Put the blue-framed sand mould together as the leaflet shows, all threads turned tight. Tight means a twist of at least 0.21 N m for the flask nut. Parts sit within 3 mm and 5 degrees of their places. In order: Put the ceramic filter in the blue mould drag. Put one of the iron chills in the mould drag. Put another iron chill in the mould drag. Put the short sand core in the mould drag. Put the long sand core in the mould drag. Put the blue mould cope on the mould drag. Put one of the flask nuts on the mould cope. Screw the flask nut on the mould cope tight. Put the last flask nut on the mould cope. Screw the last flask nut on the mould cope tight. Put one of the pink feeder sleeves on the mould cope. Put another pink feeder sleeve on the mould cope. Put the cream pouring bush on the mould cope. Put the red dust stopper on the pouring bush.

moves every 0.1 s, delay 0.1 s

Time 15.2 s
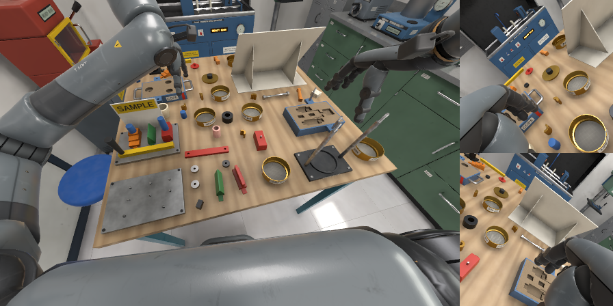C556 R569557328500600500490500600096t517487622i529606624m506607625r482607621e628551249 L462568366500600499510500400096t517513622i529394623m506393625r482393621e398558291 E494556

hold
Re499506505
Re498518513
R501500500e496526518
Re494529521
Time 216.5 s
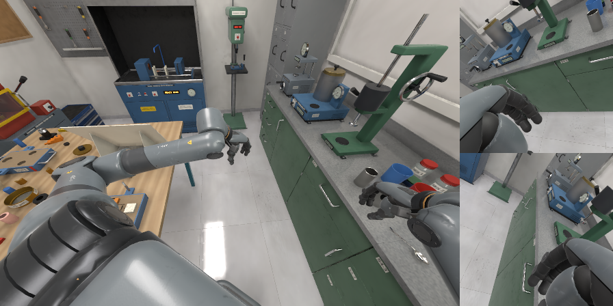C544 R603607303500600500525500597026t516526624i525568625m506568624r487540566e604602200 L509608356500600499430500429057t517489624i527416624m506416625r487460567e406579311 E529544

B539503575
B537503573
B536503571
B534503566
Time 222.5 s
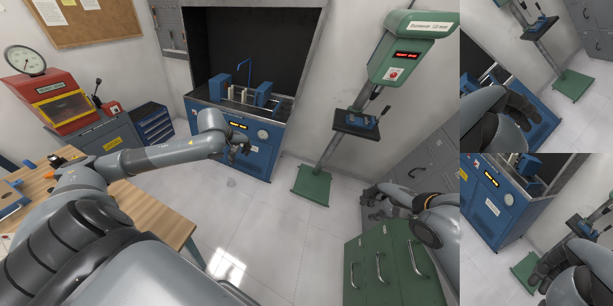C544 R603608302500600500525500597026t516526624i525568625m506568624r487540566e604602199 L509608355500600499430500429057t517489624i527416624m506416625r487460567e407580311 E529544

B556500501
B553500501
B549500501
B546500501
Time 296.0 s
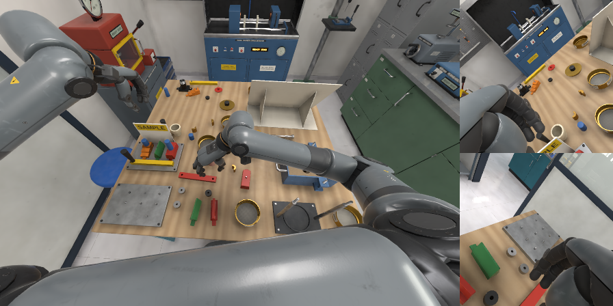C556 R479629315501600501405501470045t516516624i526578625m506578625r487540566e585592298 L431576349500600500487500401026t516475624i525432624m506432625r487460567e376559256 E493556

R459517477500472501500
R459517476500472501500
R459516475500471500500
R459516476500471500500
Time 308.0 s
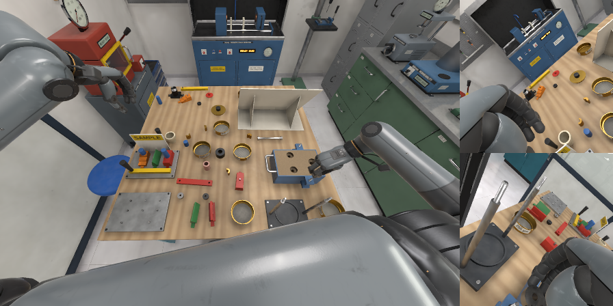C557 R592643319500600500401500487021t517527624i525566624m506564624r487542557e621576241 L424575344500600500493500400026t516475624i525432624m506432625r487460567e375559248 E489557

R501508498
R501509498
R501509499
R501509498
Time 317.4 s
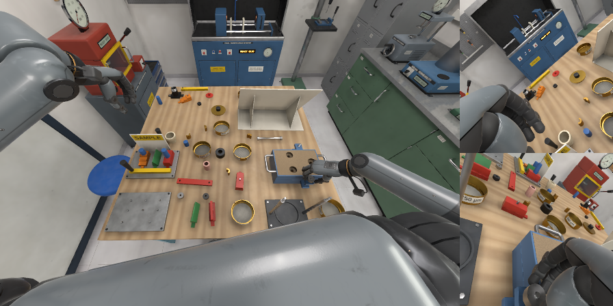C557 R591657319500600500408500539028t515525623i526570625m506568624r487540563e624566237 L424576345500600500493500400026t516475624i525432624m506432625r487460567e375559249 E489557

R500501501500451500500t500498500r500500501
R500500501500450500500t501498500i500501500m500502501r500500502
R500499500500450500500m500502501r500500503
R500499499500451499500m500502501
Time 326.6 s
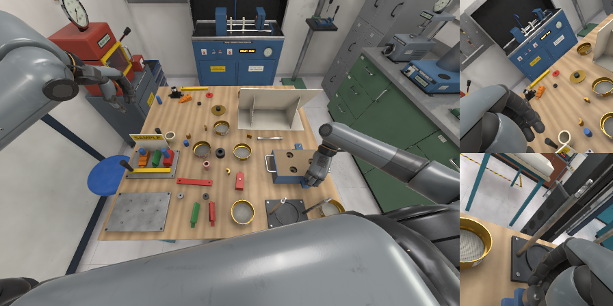C557 R591657319500600500436500423021t516528623i525566624m506565624r487540564e622572263 L424575344500600500493500400026t516475624i525432624m506432625r487460567e374559248 E489557

R500499499500550500500t503516496i499492498m500492497r500500497
R499498499500549500500r500500497
R499499500500549501500t502512497i499493498m500494498
R499499500500549501500t501505499i500498499m500498499r500500501
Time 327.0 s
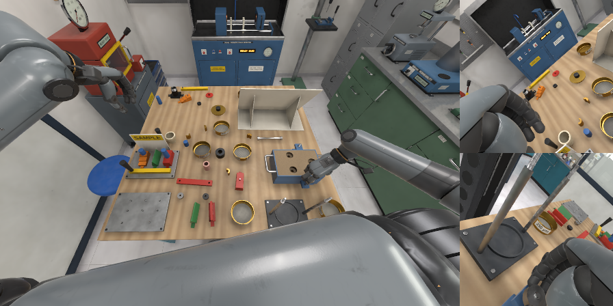C557 R591657319500600500401500486021t517528623i525566624m506565624r487540561e625566250 L424576344500600500493500400026t516475624i525432624m506432625r487460567e375559248 E489557

R500499500500549500500t499500500i500501500m500501500r500500502e503482466
R500499500500548500500t500499500i500501500m500501500
R500499501500546500500t500498500i500501500m500502500e502474479
R499499501500531500500t500498500i500502500m500502500
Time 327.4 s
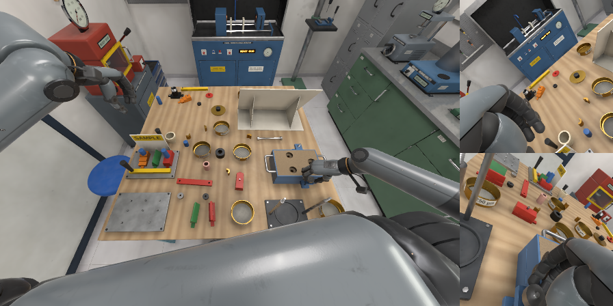C557 R591658319500600499417501555025t516526623i525568624m506567624r487540563e626558238 L424576344500600500493500400026t516475624i525432624m506432625r487460567e375559248 E489557

R498500500501512501500t500496500i500503500m500504500
R499501500
Ri500501500
R500500499500498499500m500501500
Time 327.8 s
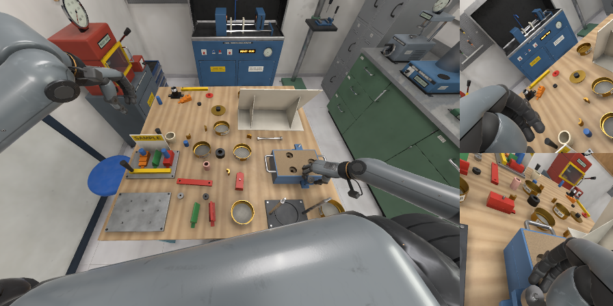C557 R591658319499600500423499564032t516522623i526571624m506571624r487540563e626556236 L424576344500600500493500400026t516475624i525432624m506432625r487460567e374559248 E489557

R501500499500484499500t501499500i500501500m500501500r500500502
R501500499500466500500m500501500r500500503
R500500501500455501500m500501500r500500503
R500500501500451500500i500501500r500500502e499517533
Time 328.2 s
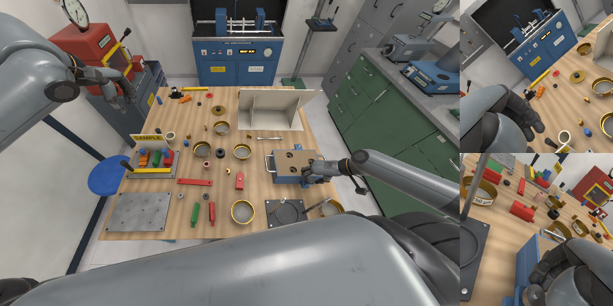C557 R591658319500600500406500535033t517522623i526572624m506572624r487540565e626560239 L424576345500600500493500400026t516475624i525432624m506432625r487460567e375559248 E489557

R501500501500450500500
R501500501500450500500
R500499500500451500500
R500499499500451499500
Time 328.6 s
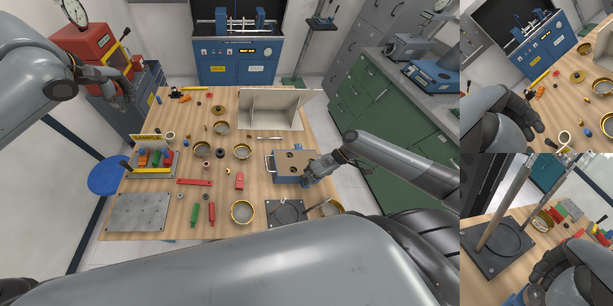C557 R591657319499600501407500463034t517522623i526572624m506572624r487540566e624567253 L424575344500600500493500400026t516475624i525432624m506432625r487460567e374559248 E489557

R500500499500450499500t500504500i500496500m500496500
R501500500500451500500
R501500501500451500500i500496500m500496500
R500500500500452499500t500503500i500496500m500496500
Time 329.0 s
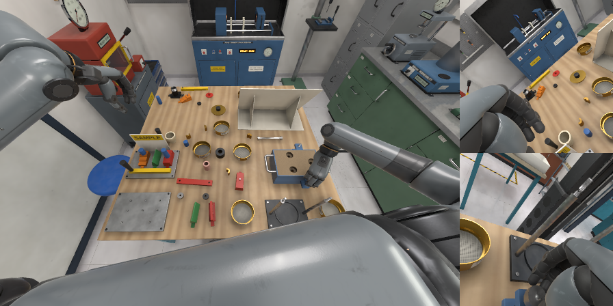C557 R592657319499600500464500407027t517525623i525569624m506568624r487540566e620573267 L424575344500600500493500400026t516475624i525432624m506432625r487460567e375558248 E489557

R500500500500480499500i500496500m500496500
R500499500500519499500t500499500i500499500m500501500
R500499499500543500500t501505499i500499499m500498499r500500499
R500499499500549501500t501512497i500496499m500494498r500500497e508490480
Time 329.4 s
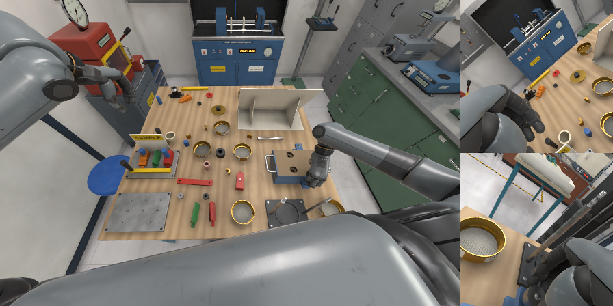C557 R592657319500600500455500411025t517525623i525567624m506567624r487540566e621573266 L424576344500600500493500400026t516475624i525432624m506432625r487460567e375559248 E489557

R500500500499550501500t502517495i499493498m500492497
R499500500499550500500t502516496r500500497
R499499500500549500500i499492498m500491497r500500497
R499499501500548500500t501513497i499493499m500492498
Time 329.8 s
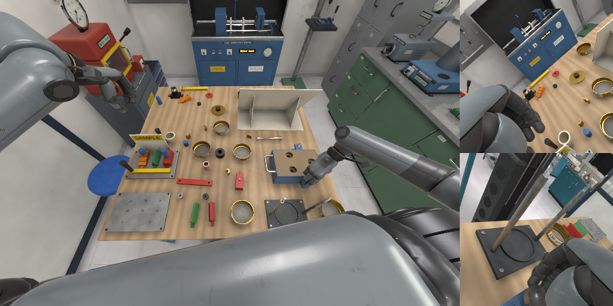C557 R591658319500600500406500466020t517529623i525565624m506566624r487540562e624568255 L424576344500600500493500400026t516475624i525432624m506432625r487460567e374559248 E489557

R499499501500548500500t500506499i500497500m500496499r500500499e505484467
R500500502500549500500t500500499i500501500m500501500r500500502
R500500502501548500500t500499500e503478470
R501500502501547500500t500499499i500502499m500502499
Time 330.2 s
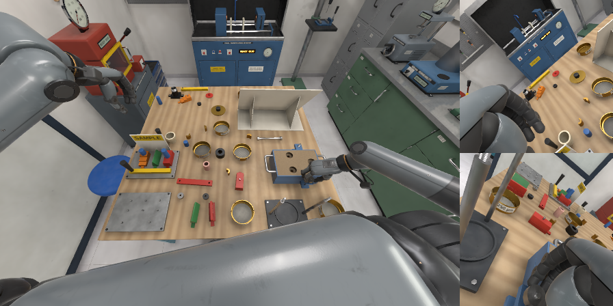C557 R591658319500600500407500537024t517527623i525567625m506568624r487540563e626560241 L424576344500600500493500400026t516475624i525432624m506432625r487460567e375559248 E489557

R500500501500522500500t500498500i500502500m500502500
R500500501501485501500t500497500i500502500m500503500
R501501501501461500500i500502500e498522519
R500501500500452500500t500499500
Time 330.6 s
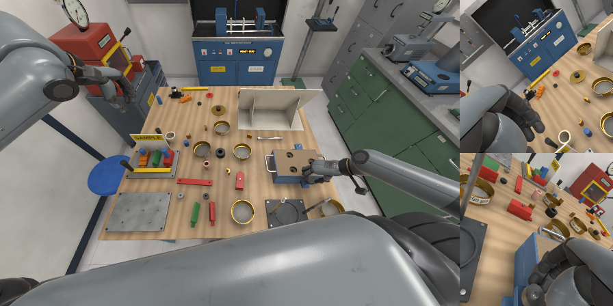C557 R591658319500600501405500531029t517524623i526570624m506571624r487540563e626561242 L424576345500600500493500400026t516475624i525432624m506432625r487460567e375559248 E489557

R500500500500450500500t500498500i500502500m500501500r500500502
R499499500500450501500t500498501i500502500m500501500
R499499499500450500500t500498501m500501500r500500502
R500500499500450499500t500498500m500501500r500500502
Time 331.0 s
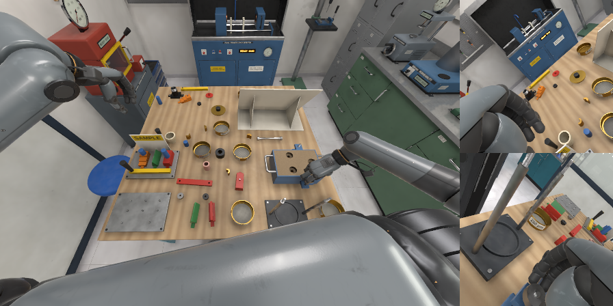C557 R591658319500600501409500458033t517522623i526572624m506572624r487540565e624568255 L424576344500600500493500400026t516475624i525432624m506432625r487460567e375559248 E489557

R500500500500450500500t500505500i500496500m500496500
R501500500499450500500t500505500
R501500500499450499500t500504500m500496500
R500500500500450499500t500503500i500496500m500496500
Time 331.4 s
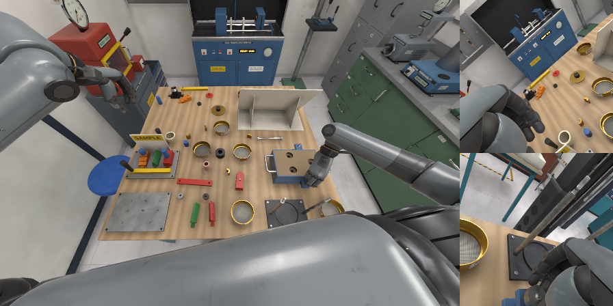C557 R592658319500600500461500408025t517526623i525568624m506568624r487540567e620573267 L424576344500600500493500400026t516475624i525432624m506432625r487460567e374559248 E489557

R499499500500472500500t500500501i500499500m500499500
R499499499500512500500t501505499i500499500m500498499r500500499
R500500499499539500500t501513497i500496499m500495498r500500497
R500500499499548500500t501518494i499493498m500493497e508491482
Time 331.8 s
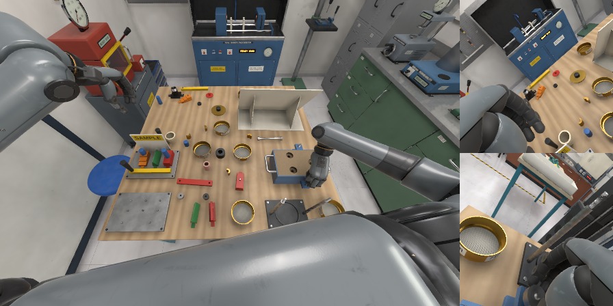C557 R592658319500600501466500406023t517527624i525567624m506567624r487540566e620573268 L424576344500600500493500400026t516475624i525432624m506432625r487460567e375559248 E489557

R500499499500549500500t501516495r500500497
R499499499500549500500t502516495i499493498m500491497r500500497
R499499500500549501500t502515496m500490497r500500497
R499499500500549501500r500500497
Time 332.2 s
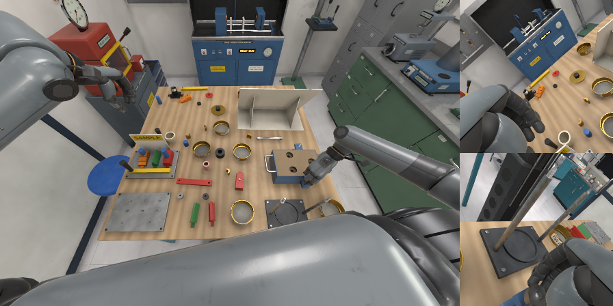C557 R591657319500600500408500462020t517529623i525565624m506567624r487540561e624567255 L424575344500600500493500400026t516475624i525432624m506432625r487460567e374559248 E489557

R499499501500549500500t501508498i500496499m500495499r500500499e506482467
R499499501500548500500t499500500i500501500m500501500r500500502
R500499502500548500500t500499500m500501500
R501500502500549500500t499499500i500502500m500502500e502473479
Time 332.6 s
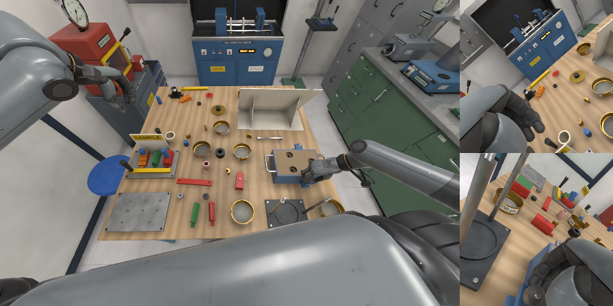C557 R591657319500600500403500525023t516528623i525567624m506568624r487540561e626562245 L424575344500600500493500400026t516475624i525432624m506432625r487460567e375559248 E489557

R500500501t500498500i500502500m500502500
R500500501501490501500t500498500i500502500m500503500
R500500501501462501500t500497500i500502500
R500500501501452501500t500497500e498522527
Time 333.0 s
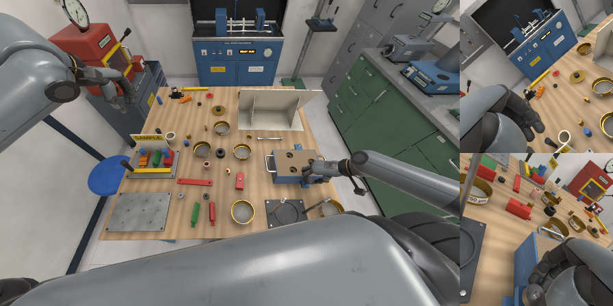C557 R592658319500600500409500541028t516526623i526570624m506571624r487540562e627557240 L424576345500600500493500400026t516475624i525432624m506432625r487460567e375559249 E489557

R500500500500450500500
R500499500500450500500t500498500r500500502
R499499499500450500500t500498500i500501500m500501500r500500503
R499500499500450500500r500500503
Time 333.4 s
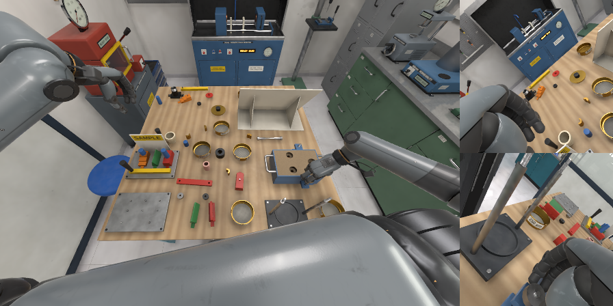C557 R591657319500600501405500469031t516523623i526571624m506571624r487540564e625565252 L424576344500600500493500400026t516475624i525432624m506432625r487460567e374559248 E489557

R501500500500450499500t501504500i500496500m500495500r500500503
R501500500500450499500i500496500m500495500
R500500500500450499500i500496500m500495500r500500501
R500500500500450499500t500503500i500496500m500501500
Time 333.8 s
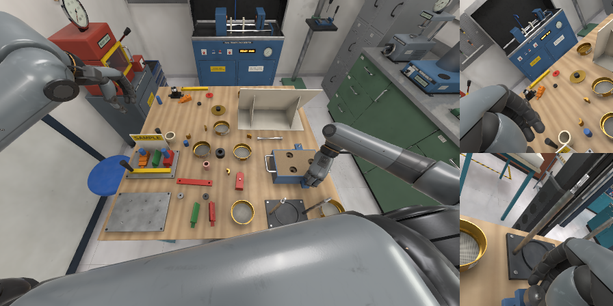C557 R592658319500600501459501409025t517526623i525568624m506568625r487540567e621572267 L424576344500600500493500400026t516475624i525432624m506432625r487460567e374559248 E489557

R500499500499469500500t500503500m500501500
R499499499499508500500i500499500m500497499r500500499
R499500499499537500500t501510498i500496499m500493498r500500497
R500500499500548500500t501517495i499493498m500490497
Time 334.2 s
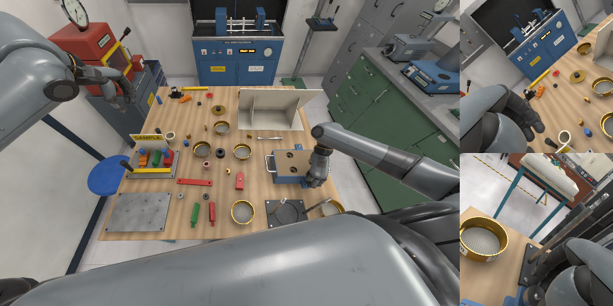C557 R592657319500600500459500409022t517527623i525566624m506567624r487540566e621572267 L424576344500600500493500400026t516475624i525432624m506432625r487460567e375559248 E489557

R500499499500549500500m500492497r500500497e509488478
R500499499500549501500t502517495i499492498m500490497r500500497
R499499500500549501500r500500497
R499499501500549500500r500500497
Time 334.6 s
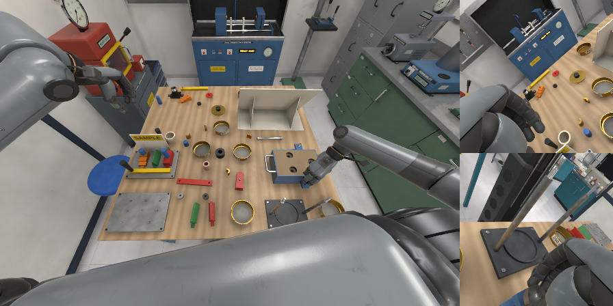C557 R591658319500600500412500452020t517529623i525565624m506566624r487540562e623569259 L424576344500600500493500400026t516475624i525432624m506432625r487460567e374559248 E489557

R500499501500549500500t501509498i500496499m500495499r500500499e506482469
R500499501500549500500t500501500i500499500m500500499r500500502
R500499501500548500500t499499500i500501500m500501500r500500502
R501500502500548500500t499499500i500501500m500502500e503470480
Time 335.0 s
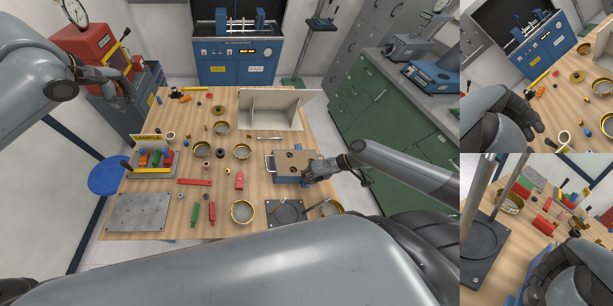C557 R591658319500600499405500532023t517527623i525566625m506568625r487540562e626559243 L424576344500600500493500400026t516475624i525432624m506432625r487460567e375559248 E489557

R500500502500540500500t500498500i500502500m500502500
R499500501501521501500t500498500i500502500m500502500
R500500501t500495500i500504500m500504500r500500502
Rt500495500r500500503
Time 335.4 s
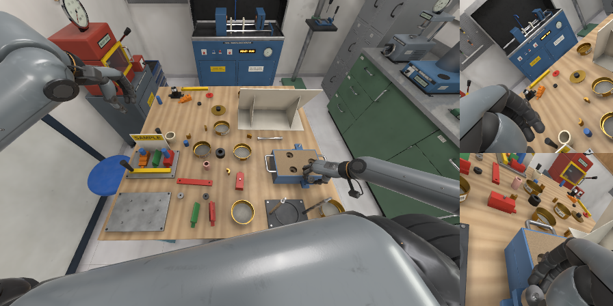C557 R591657319500600500423499564029t516524623i526570625m506570625r487540563e627551241 L424576344500600500493500400026t516475624i525432624m506432625r487460567e375559248 E489557

Rr500500503
Rr500500502
Ri500501500
R499500499r500500501
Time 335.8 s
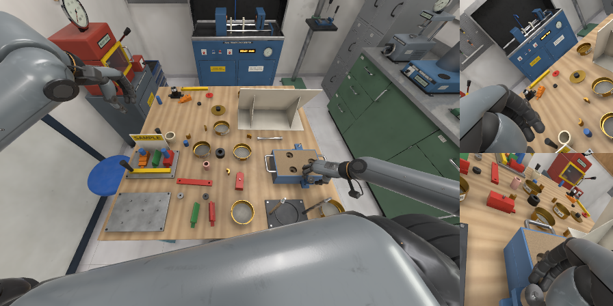C557 R591657319500600500423499564035t516521623i526572625m506573625r487540566e627551241 L424576344500600500493500400026t516475624i525432624m506432625r487460567e375559248 E489557

hold
hold
R501500500500480499500
R501500499500459499500
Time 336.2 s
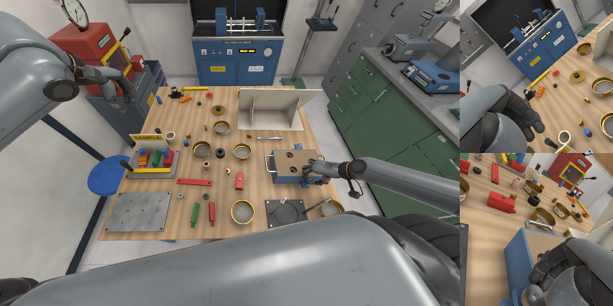C557 R592658319501600500416501555035t516521623i526573625m506573625r487540566e627554240 L424576344500600500493500400026t516475624i525432624m506432625r487460567e375559248 E489557

R500499500500451501500e497530522
R500500501500450501500
R500500501500450500500
R500499501500450500500
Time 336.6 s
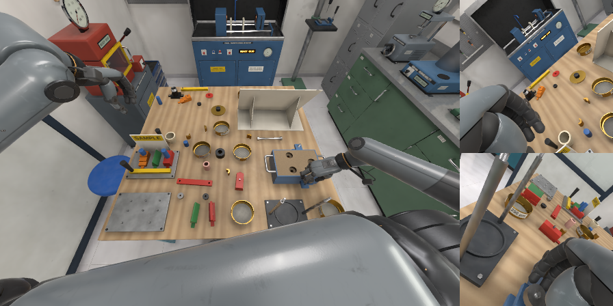C557 R591658319500600501400500494035t516521623i526573625m506573625r487540566e625563247 L424576344500600500493500400026t516475624i525432624m506432625r487460567e374559248 E489557

R500499500500451500500
R500499499500451499500t500503500i500496500m500497500
R501500500500450499500t500505500i499494500m500495500
R501500500500450500500i499494500m500495500
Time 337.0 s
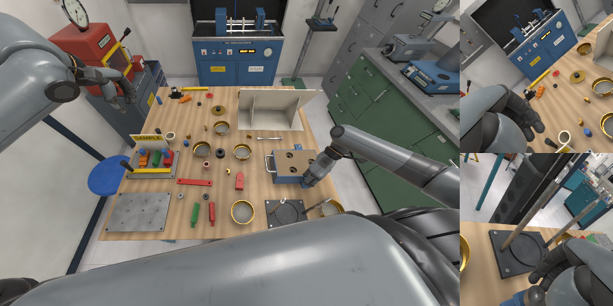C557 R592658319500600500437500422030t516523623i526570625m506570625r487540566e622571264 L424576344500600500493500400026t516475624i525432624m506432625r487460567e375559248 E489557

R500500500500451499500t500504500i500495500m500495500
R500499500500458499500t500504500m500496500
R499499500500491500500t501500500m500499500
R499499500500528500500t500506499i500496499m500497499r500500499
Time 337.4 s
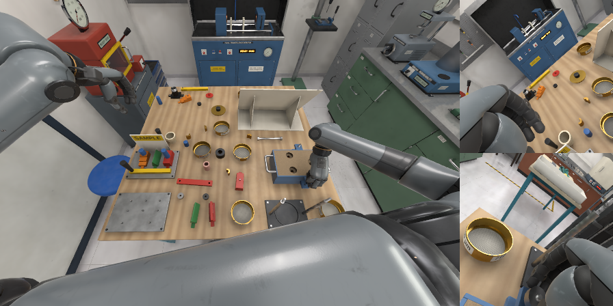C557 R592658319500600500481500402024t517525624i525565625m506566625r487540566e620573269 L424576344500600500493500400026t516475624i525432624m506432625r487460567e375559248 E489557

R500500499500546500500t500513496i499493497m500494497r500500497e508491484
R500500500500549500500t501516495i499492497m500492496
R500499501499549500500t502514496m500493497r500500497
R500498501499549501500t502516496i499492498m500491497r500500497
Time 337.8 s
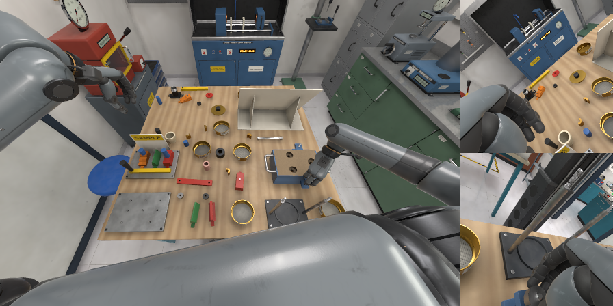C557 R591658319500600500422500438020t516528623i525564624m506566624r487540563e623569261 L424575344500600500493500400026t516475624i525432624m506432625r487460567e374559248 E489557

R500498501500549500500t502516496i499491498m500490497r500500497
R500498501501549500500t502512497i499493498m500492497
R500499501501549500500t500504499i500497499m500497499r500500501
R500499502500549500500t500499500i500500499m500500499r500500502e504477470
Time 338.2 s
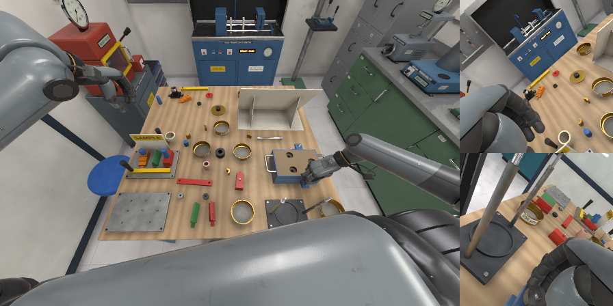C557 R591658319500600500400500507021t517528623i525565625m506567625r487540561e626562247 L424576344500600500493500400026t516475624i525432624m506432625r487460567e375559248 E489557

R501499502500549500500t500498500i500501500m500501500
R501499502500542500500t500498500i500501500m500502500
R501499502501508500500t500497500i500501500m500502500e500495498
R501500501501471500500t500496500i500503500m500504500
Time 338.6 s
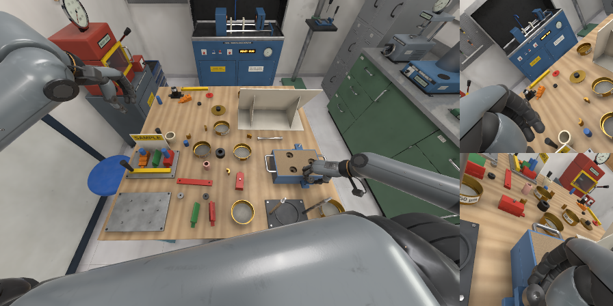C557 R592657319500600499415501553026t517526623i525568625m506569625r487540563e627554241 L424576345500600500493500400026t516475624i525432624m506432625r487460567e375559249 E489557

R500501501501454500500
R500501500501450501500i500502500e497523529
R500500499500449500500i500502500r500500501
R499499499500449500500r500500502
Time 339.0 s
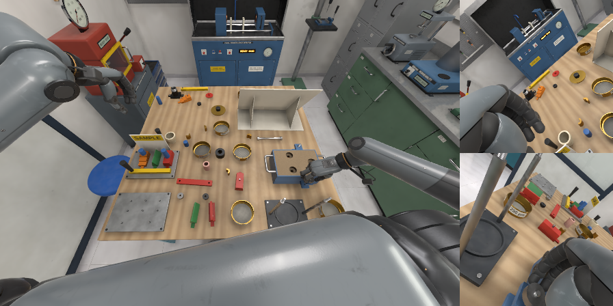C557 R591658319500600500401500485032t517523623i526571625m506572625r487540563e625564251 L424576344500600500493500400026t516475624i525432624m506432625r487460567e374559248 E489557

R499499499500450500500t500499501i500501500r500500502
R500499499500450500500t500502501i500497500m500497500r500500503
R501500500500450499500t500504500i499495500m500495500
R501500500500450499500t500506500i499495500m500495500
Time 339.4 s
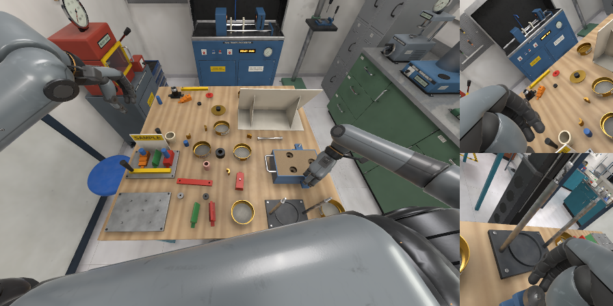C557 R592657319500600500436500423029t517524624i526569625m506570625r487540566e622570264 L424576344500600500493500400026t516475624i525432624m506432625r487460567e375559248 E489557

R500500500500449500500t500505500i500496500m500494500
R500500500500456500500t500504499i500498499m500498499
R499500499500491499500t501510497i500495499m500495498r500500498
R499500499500528500500t501517495i499493498m500493497r500500497
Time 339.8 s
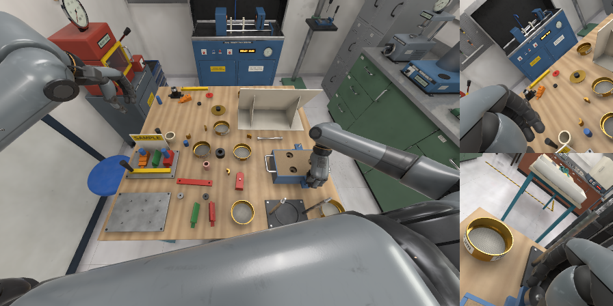C557 R592657319500600500481500402022t517527623i525565624m506567624r487540566e620572269 L424576344500600500493500400026t516475624i525432624m506432625r487460567e375559248 E489557

R500499499499545500500t500514496i500494499m500494498e507492485
R499499499499548501500t501513497r500500497
R499499500500549500500t502514496i500494498m500493497r500500497
R499499500500549500500t502516496m500492497
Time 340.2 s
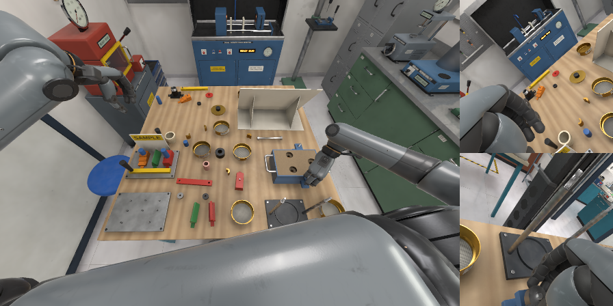C557 R591657319500600500421500438020t516529623i525564624m506567624r487540562e623568261 L424575344500600500493500400026t516475624i525432624m506432625r487460567e374559248 E489557

R499499501500548500500t502515496r500500497
R499498501500548500500t501511497i500495499m500494498
R499498502500548501500t500504499i500498499m500498499r500500501e505480469
R500499502500549501500t500499500i500501500m500501500
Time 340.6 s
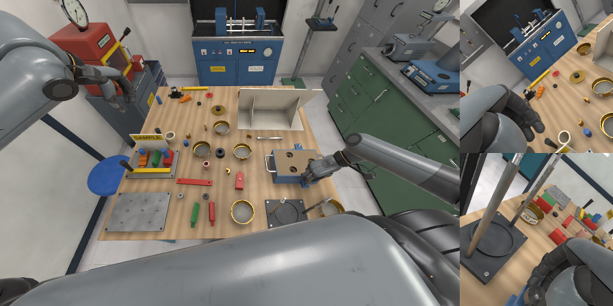C557 R591658319500600499400500507021t517529623i525565624m506567624r487540560e626562248 L424576344500600500493500400026t516475624i525432624m506432625r487460567e374559248 E489557

R500499502500549500500t500498500m500501500e503472477
R500499502501542499500t500498500i500501500m500501500
R500500502501508500500t500497500i500501500m500502500
R501501501501471500500t500495500i500504500m500505500r500500501
